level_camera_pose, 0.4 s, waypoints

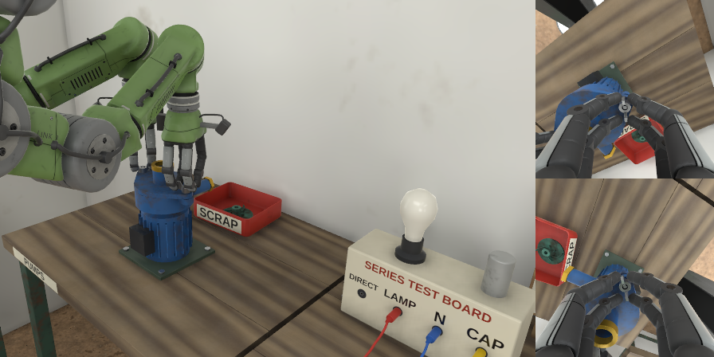R -147 381 868, 0 100 0, -22 0 -97, 7, tips 18 -12 147, 18 11 146, -18 13 147, -18 -11 147. L -255 381 962, 0 100 0, -28 0 96, 7, tips 18 11 147, 18 -12 147, -18 -10 147, -18 12 147. Base. Camera 576, 1 39 92, 100 -4 0
R463595467500600500478500403007t500500500i500500500m500500500r500500500 L436595491500600500472500596007t500500500i500500500m500500500r500500500 B500500500

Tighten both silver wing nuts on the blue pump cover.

R463595467500600500409500459004t501503499m500497499 L436595491500600499560500580006t500501500i500501500m500499501r500498499
